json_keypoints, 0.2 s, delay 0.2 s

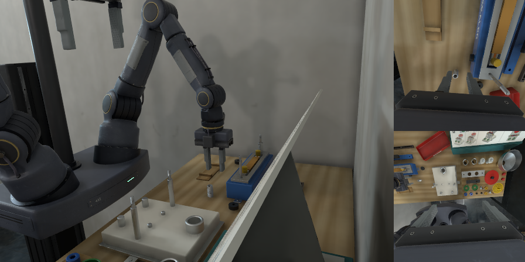R 360 -182 478, 0 0 -100, 0 -100 0, 110. L 415 191 94, 0 0 -100, 100 -1 0, 35. Base. Camera 764 -595 445, -44 86 -26, 90 44 -7
{"right": {"points": [360.5, -182.3, 598.1, 360.2, -117.4, 478.0, 360.2, -247.4, 478.1]}, "left": {"points": [415.5, 190.8, 213.9, 443.0, 191.0, 93.9, 387.7, 191.4, 94.0]}, "base": [0.0, 0.0, 0.000]}

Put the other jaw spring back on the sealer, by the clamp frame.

{"right": {"points": [360.3, -182.4, 598.1, 360.1, -117.5, 478.1, 360.2, -247.5, 478.2]}, "left": {"points": [404.9, 163.3, 189.0, 432.6, 163.0, 69.0, 377.2, 163.4, 69.0]}}
